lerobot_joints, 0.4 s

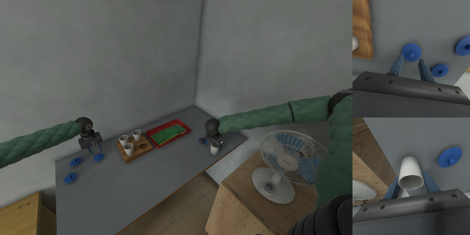R joints 92 70 -123 114 -120 74 -50, 635 -520 61, 7 -33 -94, 97 23 0, 57. L joints 76 36 -94 82 80 -76 61, 878 197 64, 0 0 -100, -23 97 0, 41. Torso joints 854. Base. Camera 147 -37 744, 75 -31 -58, -38 -92 0
{"right_j1.pos": 92.1, "right_j2.pos": 70.3, "right_j3.pos": -122.6, "right_j4.pos": 113.9, "right_j5.pos": -120.2, "right_j6.pos": 73.8, "right_j7.pos": -49.8, "right_grip.pos": 52, "left_j1.pos": 76.0, "left_j2.pos": 36.2, "left_j3.pos": -94.1, "left_j4.pos": 82.1, "left_j5.pos": 80.0, "left_j6.pos": -75.9, "left_j7.pos": 60.8, "left_grip.pos": 37, "t1.pos": 854.0, "forward.pos": 0.0, "left.pos": 0.0, "turn_left.pos": 0.0}

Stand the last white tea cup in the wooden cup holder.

{"right_j1.pos": 95.2, "right_j2.pos": 70.5, "right_j3.pos": -123.4, "right_j4.pos": 115.3, "right_j5.pos": -118.5, "right_j6.pos": 75.6, "right_j7.pos": -50.1, "right_grip.pos": 49, "left_j1.pos": 76.1, "left_j2.pos": 36.3, "left_j3.pos": -94.1, "left_j4.pos": 82.3, "left_j5.pos": 80.1, "left_j6.pos": -76.0, "left_j7.pos": 60.8, "left_grip.pos": 37, "t1.pos": 852.2, "forward.pos": 0.0, "left.pos": 0.0, "turn_left.pos": 0.0}
